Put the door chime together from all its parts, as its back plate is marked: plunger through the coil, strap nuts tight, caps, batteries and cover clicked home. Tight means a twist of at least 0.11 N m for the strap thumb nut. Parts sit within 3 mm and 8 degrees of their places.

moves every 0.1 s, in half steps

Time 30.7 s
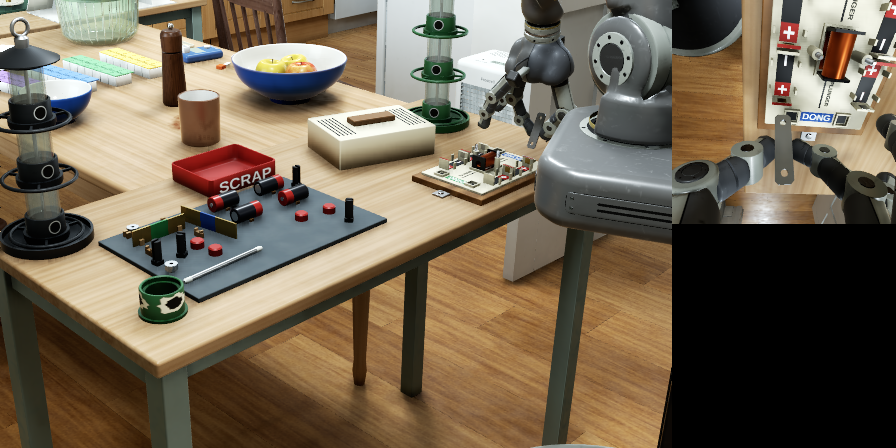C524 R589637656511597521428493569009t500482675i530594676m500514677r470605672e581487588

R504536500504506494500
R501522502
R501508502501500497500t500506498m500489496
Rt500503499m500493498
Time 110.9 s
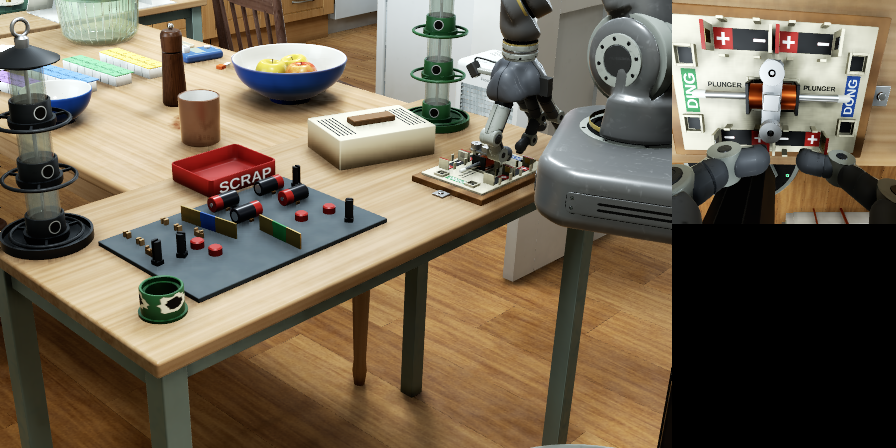C524 R577645645503600503572496569022t500476658i530625657m500521659r470622659e574491593

R485500520m500501501e496506511
R465500510
R457498507t500499500
R460500508t500499500
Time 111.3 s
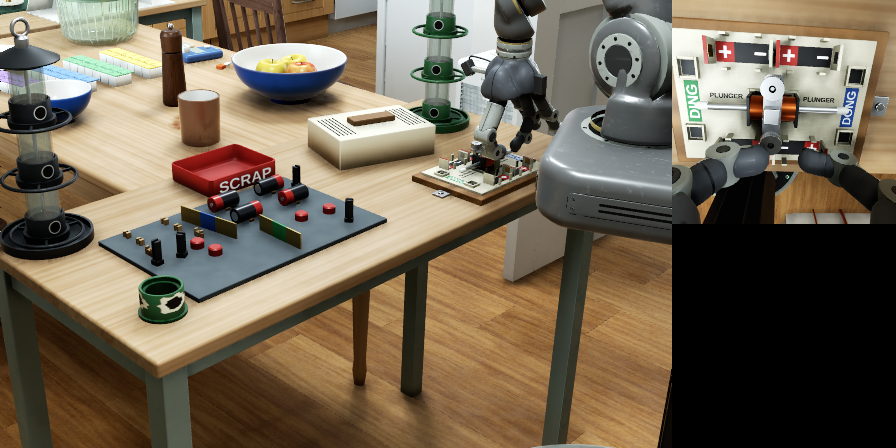C524 R573645646503600503572496569025t500474658i530625657m500522660r470622659e572491593

R480502505
hold
hold
hold
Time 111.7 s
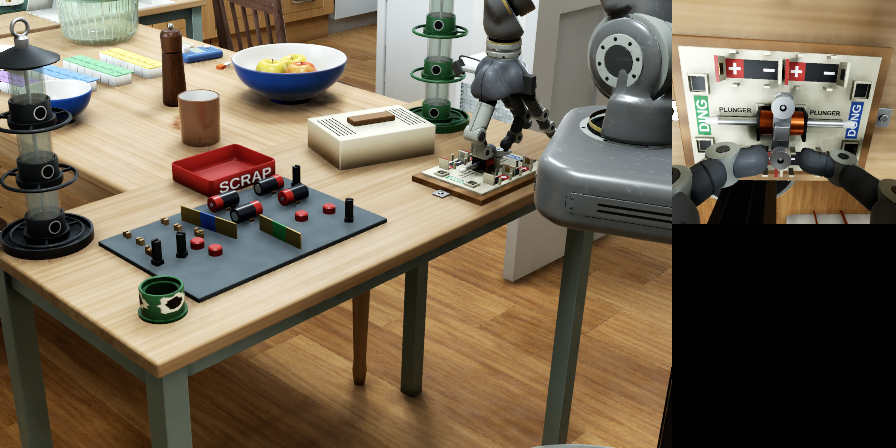C524 R570645647503600503572496569024t500475658i530625657m500522660r470622659e571492593

R489498496
R481496491
R483498486
R493500481
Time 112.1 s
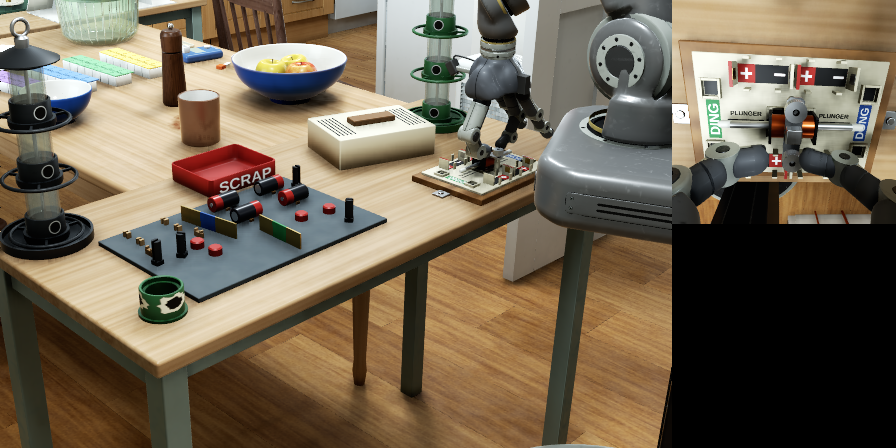C524 R567645646503600503572496569025t500475658i530625657m500524661r470622659e569492591

R503500474
R510502469m500495498
R511502462m500492497
R510502464m500490496
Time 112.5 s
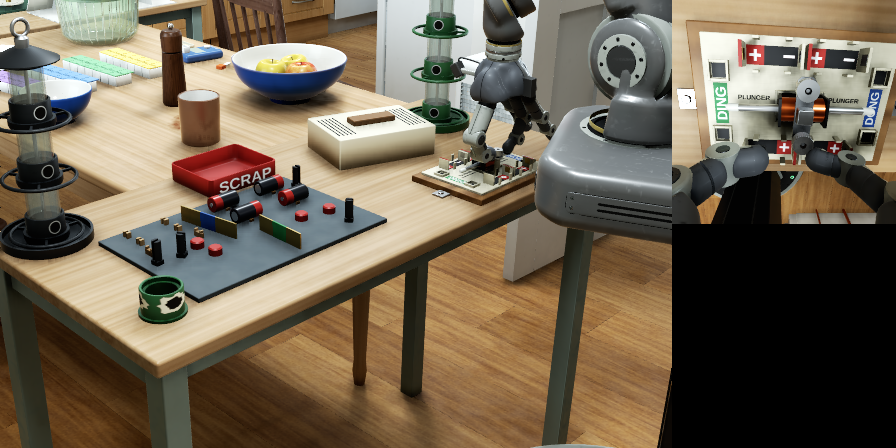C524 R569644640503600503572496569029t500475658i530625657m500527661r470622659e571490588

R522502496m500491497
R541500532m500499500
R545500545m500502501
R533500542
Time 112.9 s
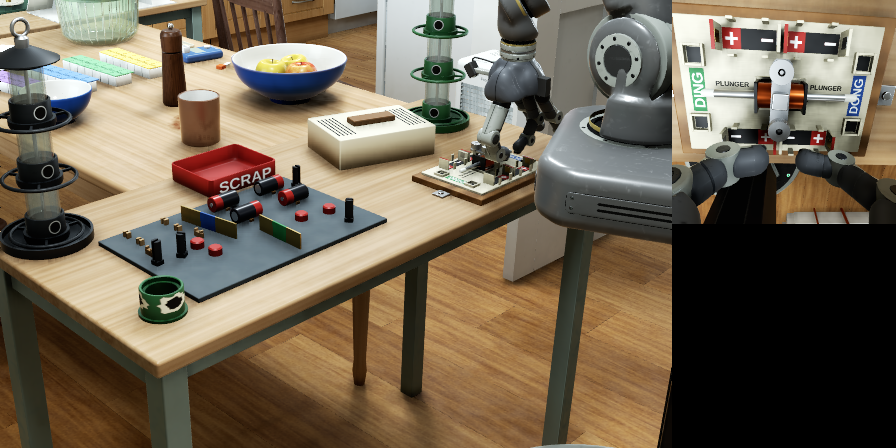C524 R576645644503600503572496569022t500475658i530625657m500521659r470622659e574490592

R502500528m500502501
R474500516
R461498516
R455500521t500500501
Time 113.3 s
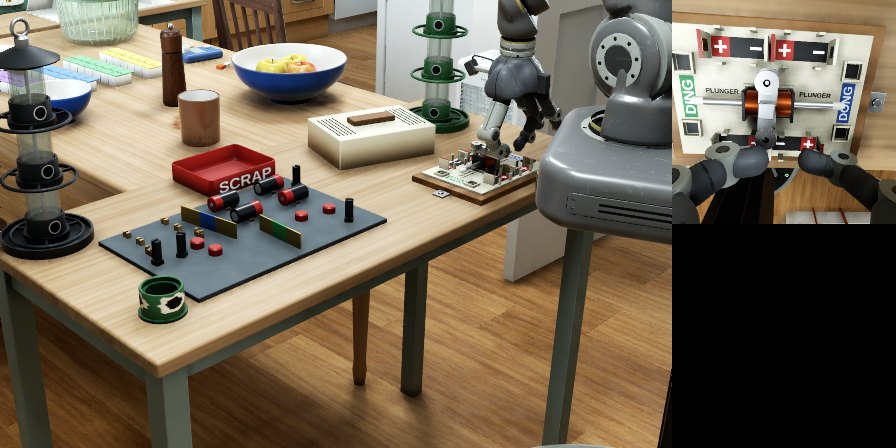C524 R575645646503600502572497569025t500474657i530625657m500522660r470622659e573491594

R450500506
R462504471t500503500
R499498456
R530498464
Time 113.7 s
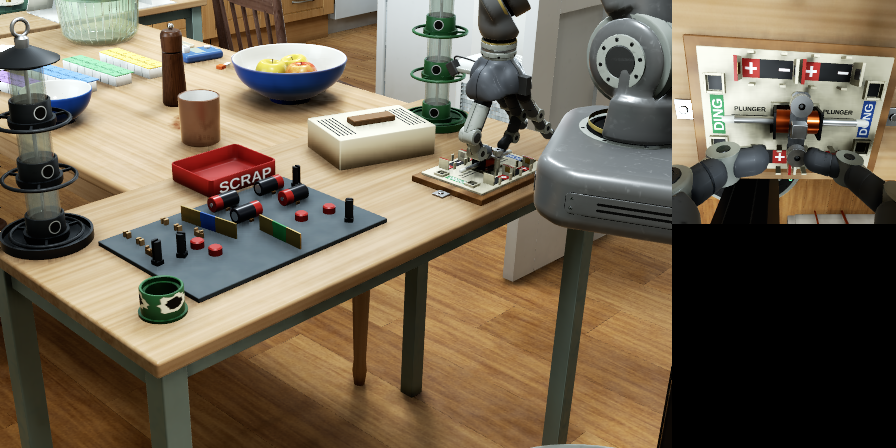C524 R568644643503600503572495569029t500475658i530625657m500528661r470622659e570491590

R526502494m500494498
R508500527m500497499
R506500541m500499500
R509500544
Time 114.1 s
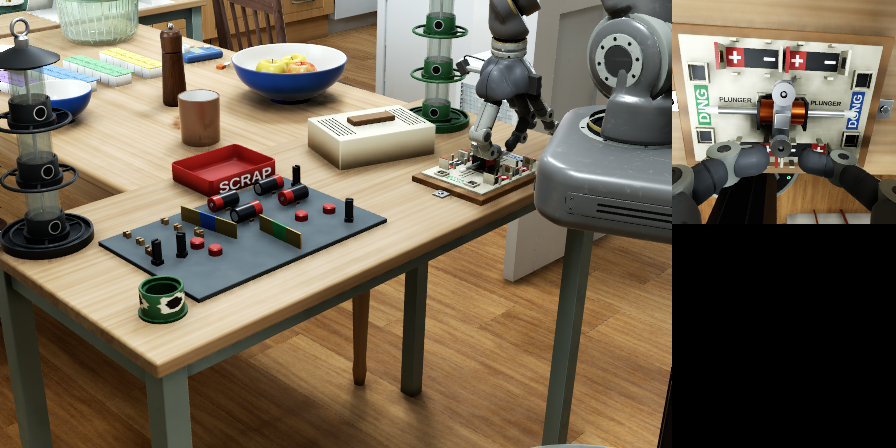C524 R572645646503600503572496569024t500475658i530625657m500522660r470622659e572491592

R493500528
R474502510t500504498
R469504481t500506498
R480500456
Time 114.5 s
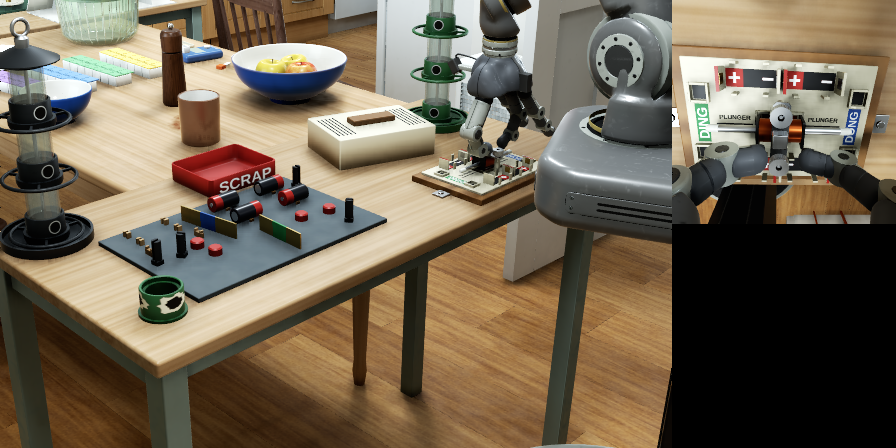C524 R568645647503600503572496569025t500474658i530625657m500522660r470622659e569492593

R510498456t500501500
R532500465
R523502494m500494498
R508500527m500498499
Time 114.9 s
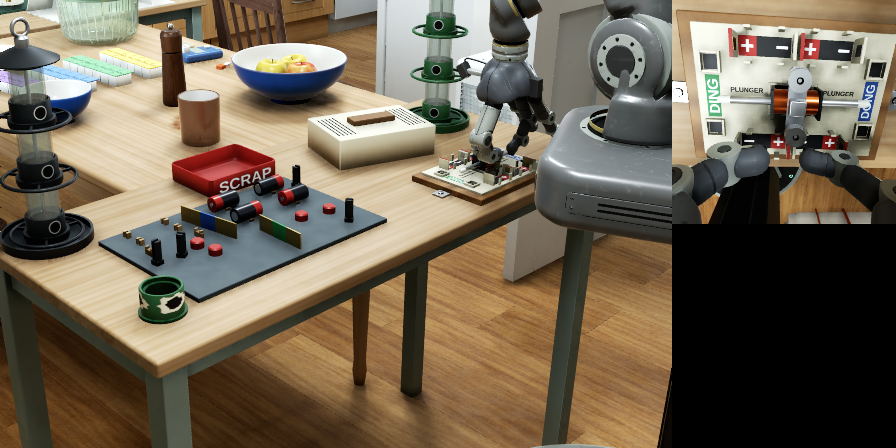C524 R572645642503600503572496569024t500476658i530625657m500523660r470622659e572490590

R507500543
R509500544
R493500528
R473502513
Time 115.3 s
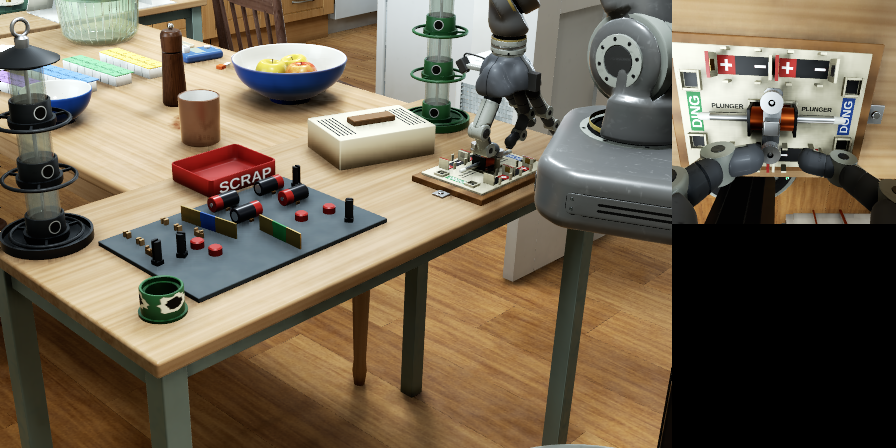C524 R572644648503600502572496569028t500471659i530625657m500522660r470622659e571492594

R468502484t500506498
R480500456
R509498454t500501499
R532502465
